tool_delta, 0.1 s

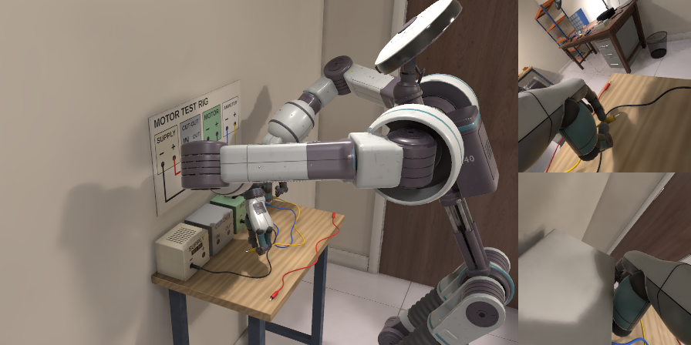R 61 897 1813, -1 100 1, 60 0 80, 14, tips 25 34 131, 26 81 135, 9 55 92. L -4 873 1392, 0 100 0, -48 0 88, 0, tips 26 -44 133, 28 -70 134, 9 -56 79. Base. Camera 931, 0 40 92, 100 0 0

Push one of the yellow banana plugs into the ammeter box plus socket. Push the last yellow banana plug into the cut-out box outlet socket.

R501500500500499500498t499502502i500500500m500500500 L500500500t502493497i500506497m500500500 B500500500
